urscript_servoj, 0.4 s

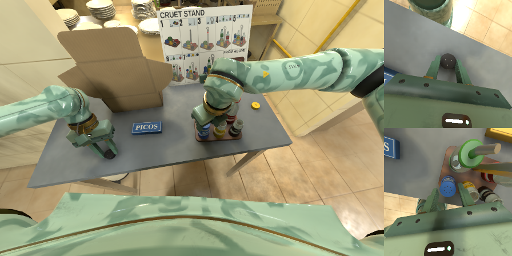R joints 97 25 -95 122 -133 98 33, 388 -35 91, 14 10 -98, 59 -81 0, 47. L joints 53 76 -64 125 125 -108 -77, 297 317 18, -32 -12 -94, -37 93 0, 36. Torso joints 308. Base. Camera 145 3 468, 51 2 -86, 4 -100 0
servoj([1.6864, 0.4283, -1.6495, 2.1289, -2.3217, 1.7133, 0.5679]) # right
rq_move(146) # right
servoj([0.9322, 1.3178, -1.1103, 2.1879, 2.1737, -1.8870, -1.3406]) # left
rq_move(172) # left
set_torso([0.308])
set_base([0.000, 0.000, 0.0000])

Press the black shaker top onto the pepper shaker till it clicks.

servoj([1.6989, 0.4306, -1.6401, 2.1334, -2.3085, 1.7220, 0.5640]) # right
servoj([0.9465, 1.3202, -1.1075, 2.1934, 2.1950, -1.9027, -1.3278]) # left
rq_move(195) # left
set_base([0.000, 0.000, -0.0001])
